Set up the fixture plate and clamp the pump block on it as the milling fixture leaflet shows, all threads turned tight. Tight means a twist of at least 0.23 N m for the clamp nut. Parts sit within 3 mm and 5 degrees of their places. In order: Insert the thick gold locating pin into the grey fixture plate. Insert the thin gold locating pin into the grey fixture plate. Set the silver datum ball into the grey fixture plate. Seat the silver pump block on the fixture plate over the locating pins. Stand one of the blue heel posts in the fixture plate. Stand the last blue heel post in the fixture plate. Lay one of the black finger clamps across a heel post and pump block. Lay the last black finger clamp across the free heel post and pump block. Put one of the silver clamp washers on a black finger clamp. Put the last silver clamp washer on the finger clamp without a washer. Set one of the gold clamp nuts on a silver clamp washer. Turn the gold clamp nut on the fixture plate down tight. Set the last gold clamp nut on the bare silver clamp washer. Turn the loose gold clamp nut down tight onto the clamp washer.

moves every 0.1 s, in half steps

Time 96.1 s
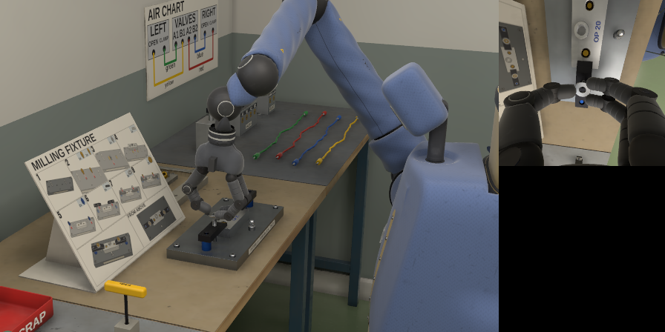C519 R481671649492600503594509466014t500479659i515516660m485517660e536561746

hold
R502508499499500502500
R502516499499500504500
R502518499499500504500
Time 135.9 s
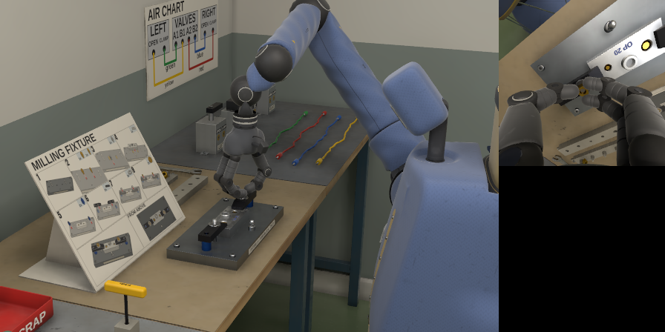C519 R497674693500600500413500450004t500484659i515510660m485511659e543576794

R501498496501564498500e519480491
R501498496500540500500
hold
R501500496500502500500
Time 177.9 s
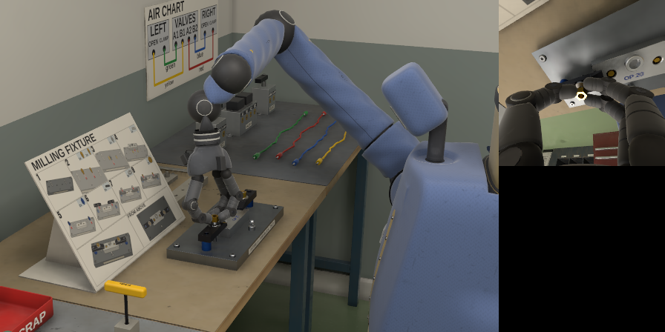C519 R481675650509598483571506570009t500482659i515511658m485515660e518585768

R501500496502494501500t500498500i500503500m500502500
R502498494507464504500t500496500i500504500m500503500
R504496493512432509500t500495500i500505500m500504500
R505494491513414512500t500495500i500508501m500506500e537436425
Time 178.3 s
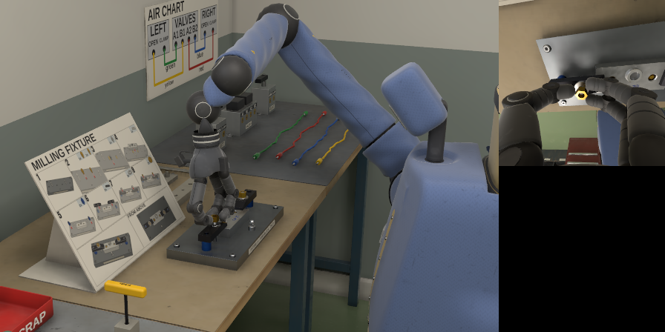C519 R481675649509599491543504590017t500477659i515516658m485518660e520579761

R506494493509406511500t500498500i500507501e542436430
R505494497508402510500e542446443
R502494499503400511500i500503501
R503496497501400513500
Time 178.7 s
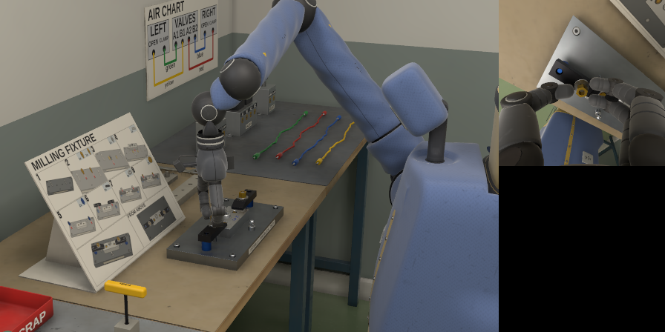C519 R481674649504600500471501596024t500476659i515522660m485522660e529567749

R505496497499398510500e543464480
R505496497500398506500
R503496497499414502500
R502498499500436500500
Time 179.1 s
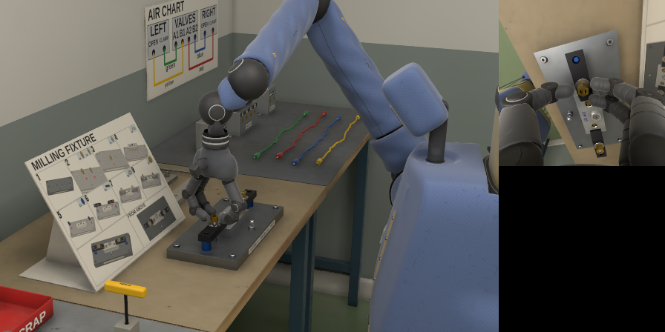C519 R482674649501600501417500556024t500476659i515522660m485522660e538560745

R502498501500462500500
R501498498499484502500
hold
hold
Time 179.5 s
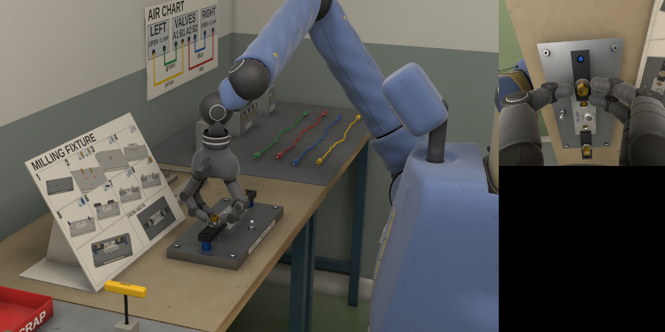C519 R482674649500600501411499546024t500476659i515522660m485522660e539559744

R501498496500506500500t500503500i500498500m500499500
R501496496500510500500t500506500i500495500m500495500
R501498496500508500500
Rt500504500i500495500m500495500
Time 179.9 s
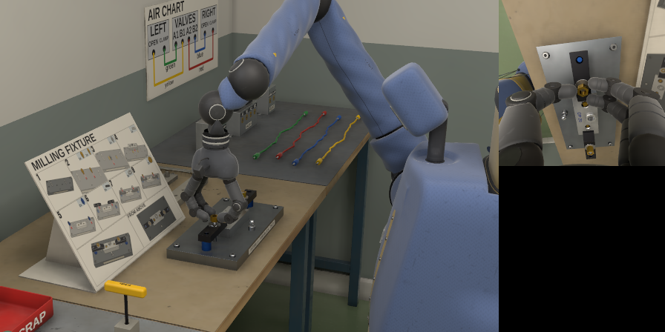C519 R482674649500600501413500550015t500481659i515518660m485518660e539559745

Rt500503500i500495500m500495500
R502498499t500503500i500495500m500495500
Rt500498500i500495500m500495500
R501498498500508500500i500495500m500495500
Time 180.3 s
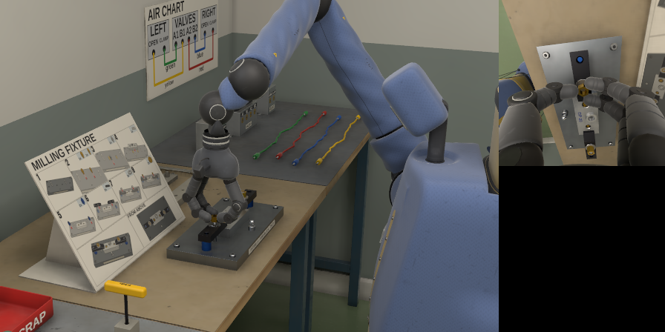C519 R482674649500600501414499551008t500482659i515513660m485513660e539559745

R501498498500544500500i500495500m500495500
R501498498500582500500i500495500m500501500
R501500496500598500500t500502499i500500499m500500499e467524514
R501500496500602500500t500504498i500499498m500498498
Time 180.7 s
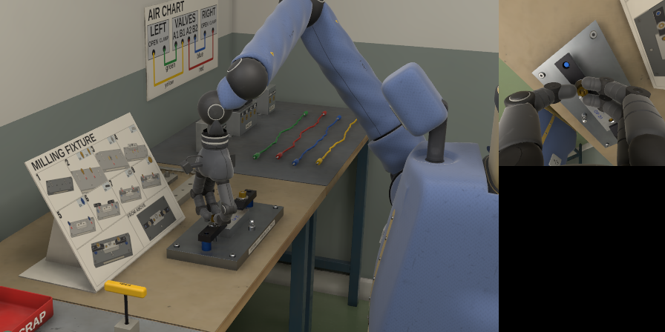C519 R482674649500600501457500590008t500481659i515509660m485513660e534563747

R501500496500602500500t500506497i500499498m500496498
R501500498500600500500t500505498i500497498m500495498
R501500498500600500500m500495498e473524509
R501500498500600500500i500496499m500495498
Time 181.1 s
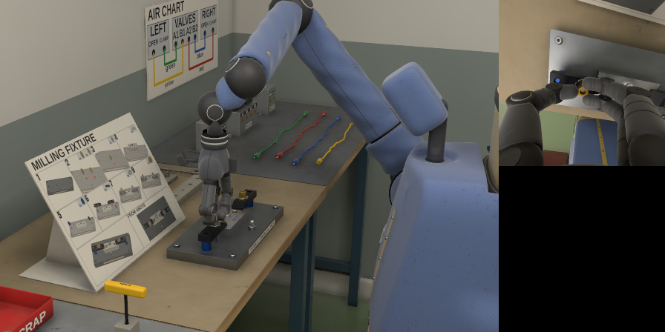C519 R481674649500600500530500595005t500483658i515510659m485512660e527569750

R501500498502600501500
R501500498502600501500t500504499
R501500498500602500500m500495498e475526508
R501500498500600500500
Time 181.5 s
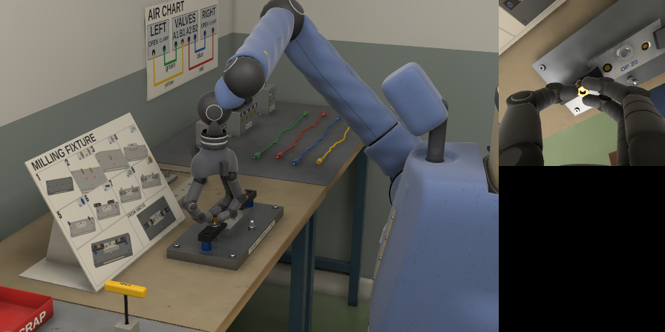C519 R481674649500600500587500549005t500483658i515509660m485512660e522574752

R501502498500598500500
R501502498502596501500
R502502499502592501500e482520504
R502502499500586500500e498502501
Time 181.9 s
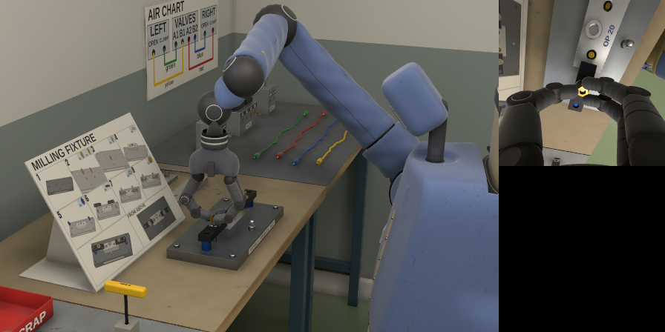C519 R481674649500600500598500480005t500483658i515509660m485511660e518579753

R502502499500588500500e509490498
R502502499502592501500
R502500499502594501500
R502500499500592500500e497504503
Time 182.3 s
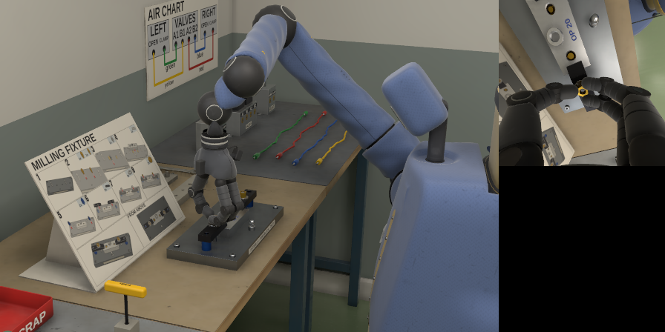C519 R481674649500600501564500423005t500483658i515509660m485511660e517579753

R502502499500588500500e513488499
R502500499500586500500
R502500499500586500500e486514505
R502500499500586500500e502498501
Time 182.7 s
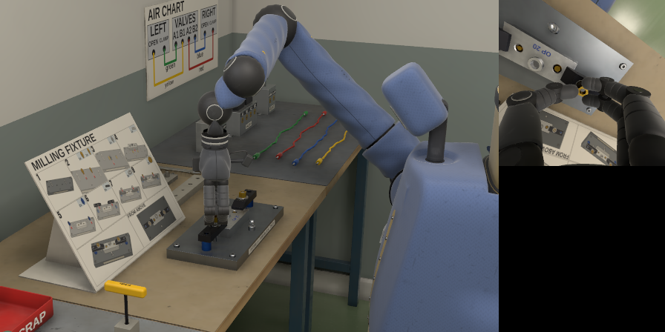C519 R482674650500600500504500400005t500483658i515509660m485511660e517579754

R502500499500588500500e509490496
R502500499500592500500
R502500499500594500500e482518504
R501500496500590500500e501498498
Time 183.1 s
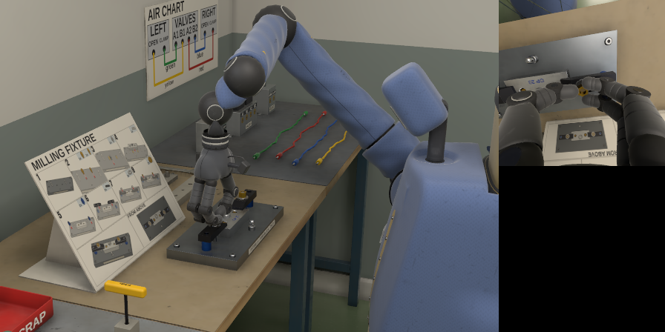C519 R482674649500600500440500420004t500483658i515509660m485511660e517579754

R501500496500586500500e510488494
R502500499500578500500e514486495
R502500499500564500500e525476492
R501500498500540500500e525474492
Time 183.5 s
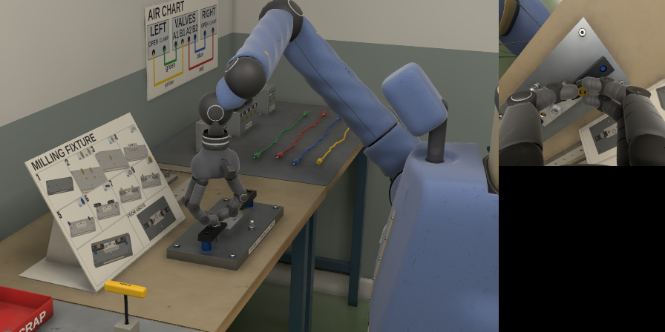C519 R482674649500600501408500461004t500483658i515509660m485511660e521575752

R502500499500518500500
hold
R501500498
Rm500495497
Rt500502499i500499499m500498499
Rt500499500i500501500m500501500
Rt500498500i500502500m500502500
Rt500497500i500503500m500503500
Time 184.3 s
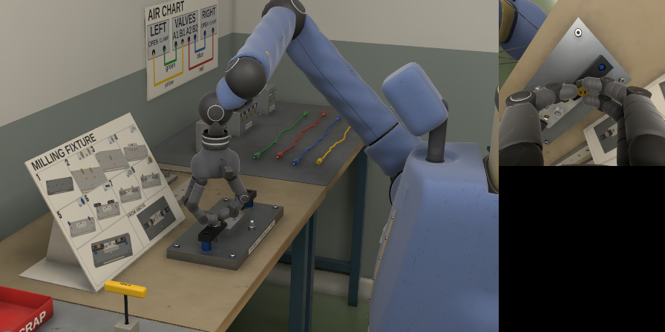C519 R482674649500600501406500465007t500482658i515510660m485512660e523573752

R501500498500474500500t500496500i500504500m500505500
R501498498500434500500t500492500i500513500m500510500e514486495
R502498499500408500500t500495500i500514500
R502496499500400500500t500498500i500510500e525476492
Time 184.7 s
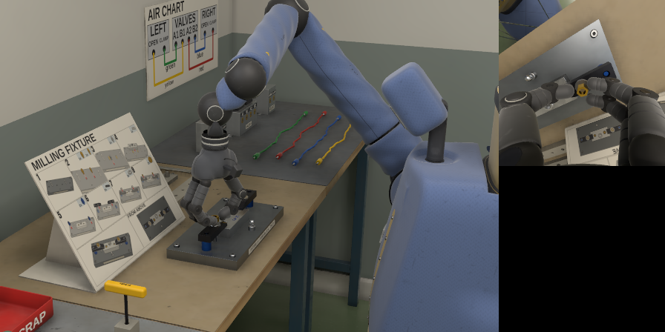C519 R482674649500600501428501431022t500475658i515520659m485520660e525571751

R500498500500402500500i500503501
R501498498500402500500e526478488
R501498498500402500500
R501498498500402500500i500499500e526476486
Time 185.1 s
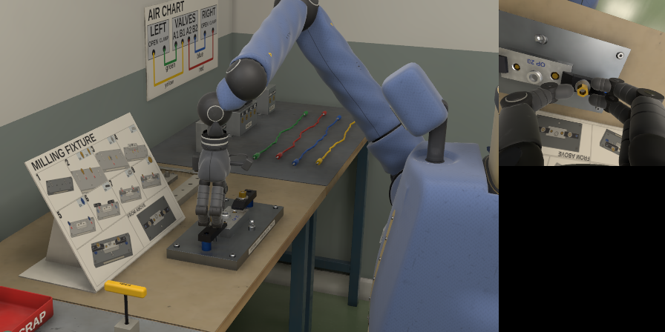C519 R482674650501600501494501400025t500476658i515523660m485522660e531565749

R501498498500402500500
R501498498500400500500
R501498496499398502500e529476483
R501498496499398502500
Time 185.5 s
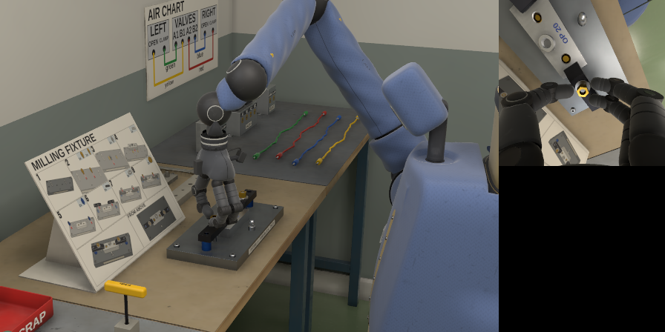C519 R481675650500600501564500423025t500476658i515523660m485523660e538560745

R501498496500398500500e533476478
R499498498500398500500
R501498496500398500500
R501496496500398500500e532476475
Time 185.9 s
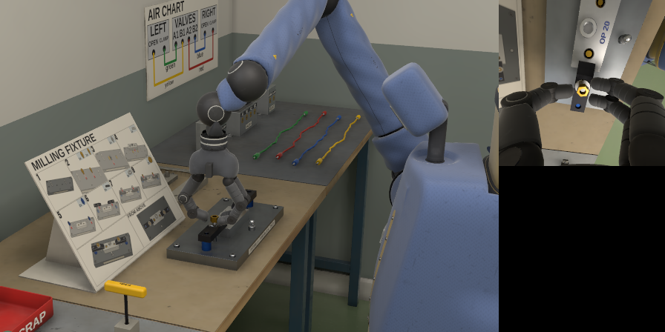C519 R481674649501600501599499488024t500476658i515523660m485523660e545555741

R501498496500396500500
R503498497499396502500
R503498497499398502500e536480475
R502496499500398500500
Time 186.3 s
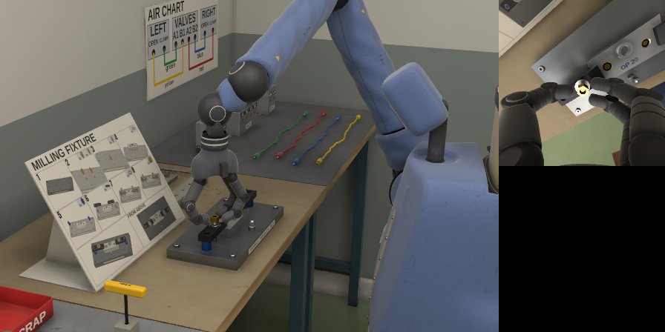C519 R481674649500600501579499561024t500476658i515523660m485523660e553550734

R503496497500398500500
R501498496500398500500e534482468
R502498499500396500500
R503496497500394500500
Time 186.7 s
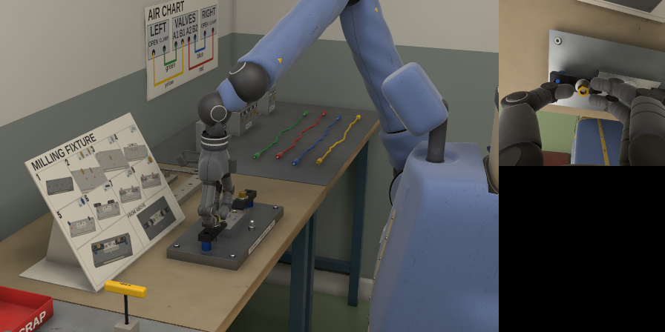C519 R482674649500600501513499599024t500476658i515523660m485523660e561546727

R503496497500394500500e535486464
R502498499500394500500
R502498499500396500500
R502498499498416499500e508496492
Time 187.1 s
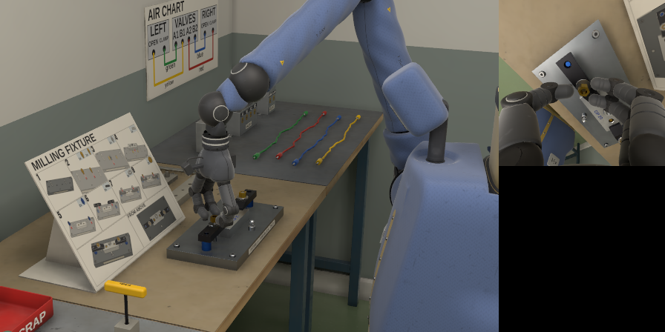C519 R482674649500600501439499579024t500476658i515523660m485523660e568543719

R502498499500442500500e488504515
R500500500500468500500
hold
hold
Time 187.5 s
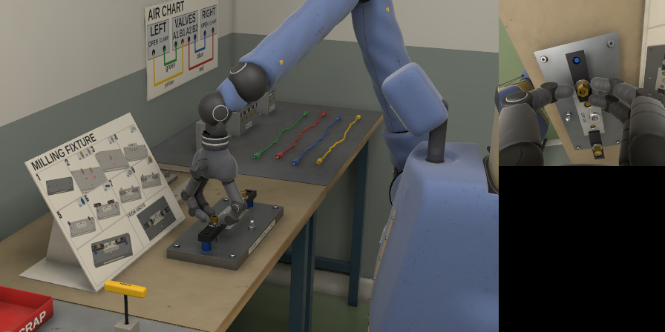C519 R482674649500600501419500559024t500476658i515523660m485523660e567543721

R503496497
R502498499500500500500t500504500i500495500m500496500
R500498500500490500500t500505500m500495500e486504515
R500498500500482500500i500495500m500495500e479508523
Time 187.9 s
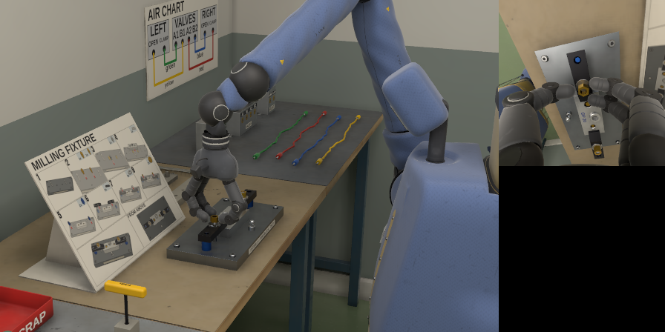C519 R482674649500600501417500556019t500478658i515520660m485520660e566543722

Rt500503500i500495500m500495500e480508521
Rt500503500i500495500m500495500e481508516
Rt500503500i500495500m500495500e483506516
Rt500504500i500495500m500495500e481508516
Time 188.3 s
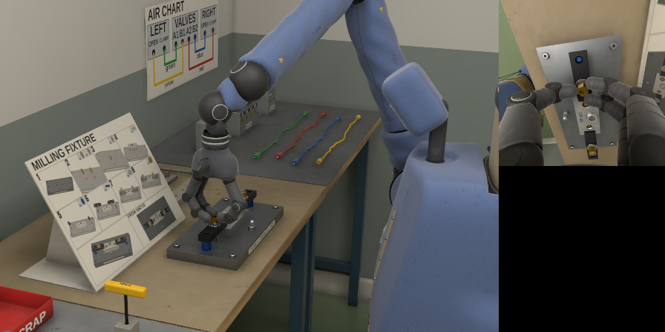C519 R482674649500600500415500552010t500482659i515514660m485514660e563545726

Rt500504500i500495500m500495500e481508516
R501498498502508501500t500499500i500495500m500495500e476510520
R501498498502542501500t500500499i500499499m500499499e463518531
R501500498500578500500t500502498i500499498m500499498
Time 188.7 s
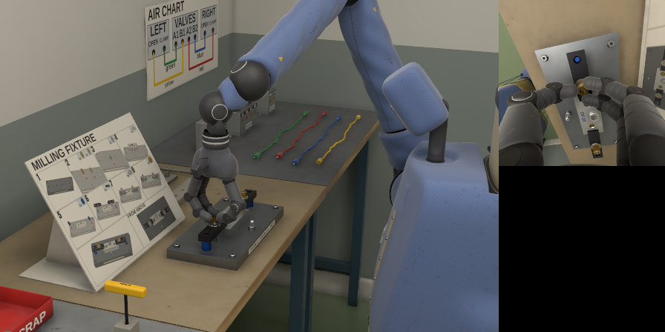C519 R482674649500600501422500563006t500482659i515511661m485511661e557547731

R501500498500596500500t500505498i500498498m500498498
R501498498500602500500t500506497i500497498
R501500498500604500500e462522525
R499500498500606500500m500497499
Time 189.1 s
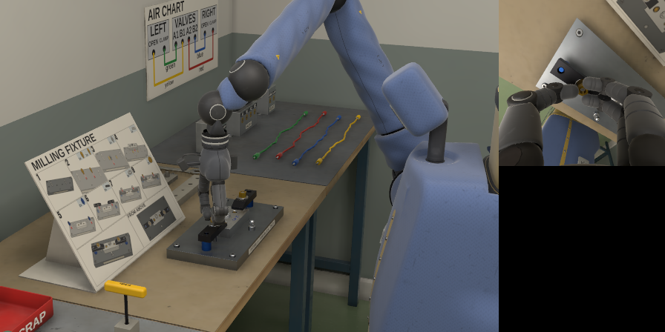C519 R482674649500600500485500599004t500483658i515510660m485511660e549552738

R501500498502604501500
R501500498502602501500i500497499
R501502498500600500500e466526520
R501502498500600500500
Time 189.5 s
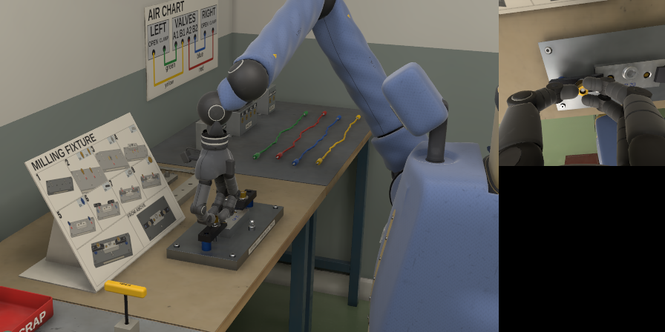C519 R481674649500600501559499581004t500484658i515510660m485511660e541557743

R501502498500600500500
R501502498500600500500e464526519
R501502498500600500500
R502502499500600500500
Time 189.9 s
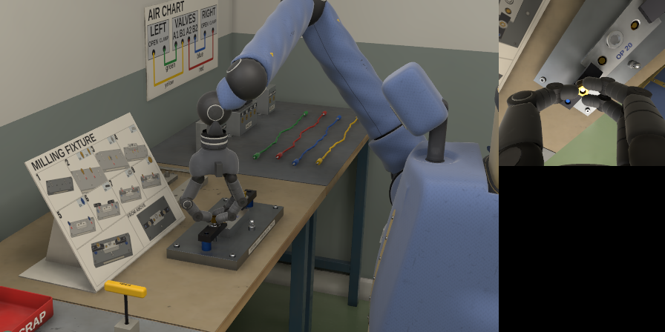C519 R481674649500600500598500519004t500484658i515510660m485511660e534563747

R502502501500600500500e472526513
R502502499500596500500e489512503
R502502499502588501500
R502502499500586500500
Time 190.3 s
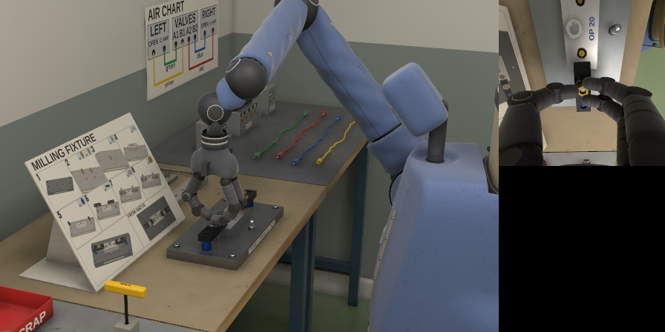C519 R481674649500600501587500450004t500484658i515510660m485511660e530567749

R502502499500592500500e474522512
R502502499500598500500
R502502499502600501500
R502502499500600500500e475526508
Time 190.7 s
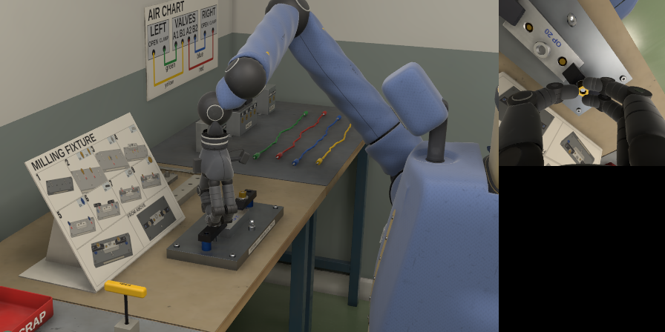C519 R481674650500600500533500405004t500484658i515510660m485511660e524572752

R503502497500598500500
R503502497500596500500
R503502497500596500500e476522504
R503502497500596500500
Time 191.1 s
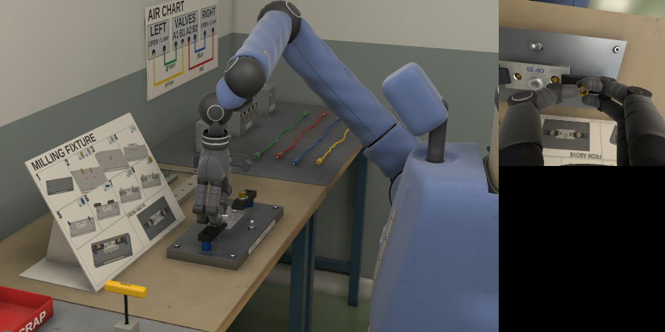C519 R482674650500600500461500408004t500484658i515510660m485511660e520577753

R503502497500590500500e485514500
R501502496501572498500e510490492
R501500496500550500500e526472488
R501500496500526500500
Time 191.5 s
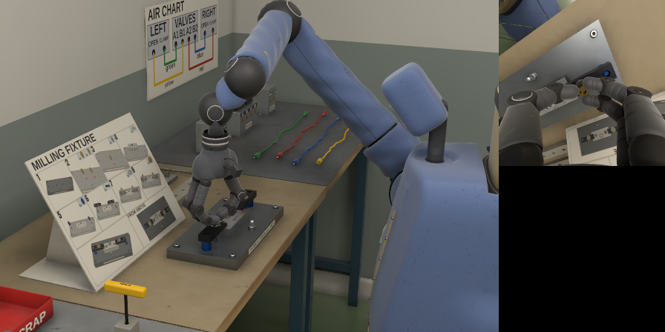C519 R482674650500600501419500441004t500484658i515510660m485511660e521575753

hold
hold
Rt500504499e510490494
Rt500502499i500499499m500498499e517482492
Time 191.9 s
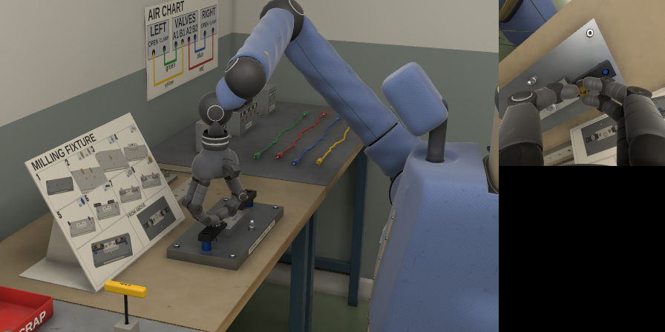C519 R482674650500600500417500445004t500484658i515510660m485511660e523574752

Rt500499500i500501500m500501500e517482492
R501500498502492501500t500498500i500502500m500502500
R501500498502458501500t500497500i500503500m500504500e519482491
R501500498500422500500t500496500i500505500m500505500
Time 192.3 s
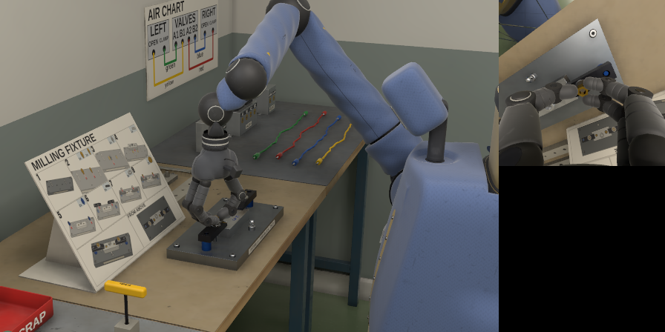C519 R482675650500600501425501434008t500481658i515512660m485512660e526570750

R502498499500408500500t500492500i500512500m500510500e525478492
R500498500500410500500i500510500
R501498498500414500500t500497500e509492496
R501498498500410500500t500501500
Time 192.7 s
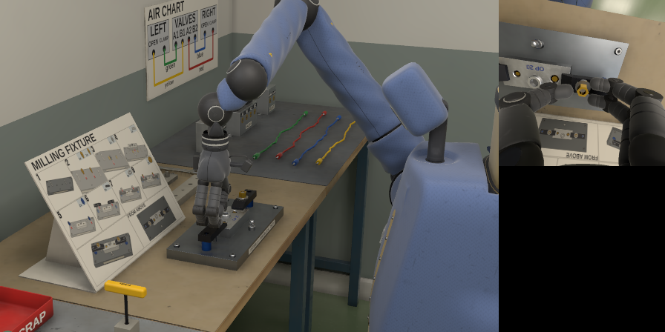C519 R482675650500600501482501402025t500474658i515522660m485521660e531566749

R501498498500404500500
R501498496500402500500e527476485
R501498496500402500500
R501496496500402500500
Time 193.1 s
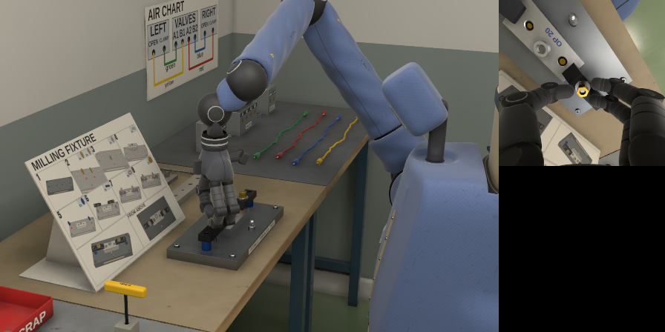C519 R482675649500600501552500415024t500476658i515523660m485522660e536561746

R501498498500400500500e530476481
R501498498500398500500
R501498496499398502500
R499498496499398502500e532478475
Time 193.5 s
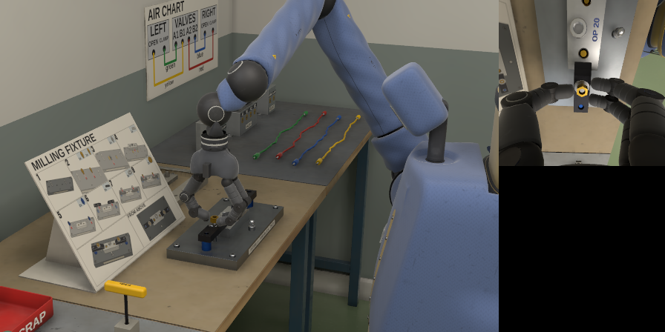C519 R481675649500600501597500474024t500476658i515523660m485522660e543556742

R501498496500396500500
R503496495500396500500
R503498497500398500500e535478472
R501498498500398500500
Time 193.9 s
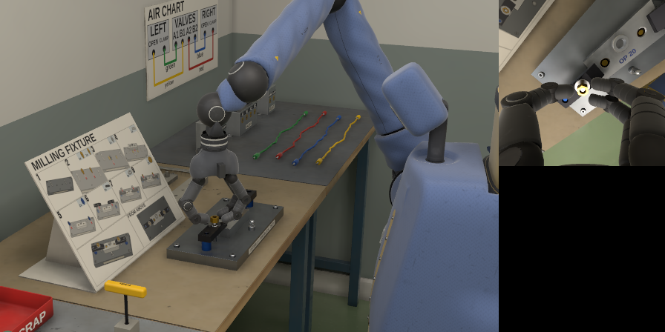C519 R481675649501600501587499549024t500476658i515523660m485522660e551551736

R502496499499398502500
R502496499499398502500e535482472
R502496499500396500500
R503496497500396500500e534484466
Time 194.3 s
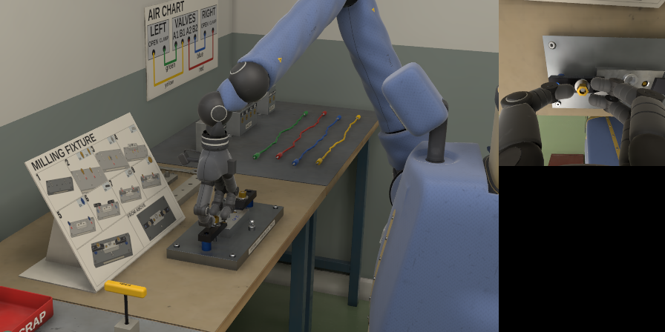C519 R482674649500600501528499596024t500476658i515523660m485522660e559547729

R501498498500398500500
R502498499500396500500
R502498499500394500500e533486463
R502498499500392500500
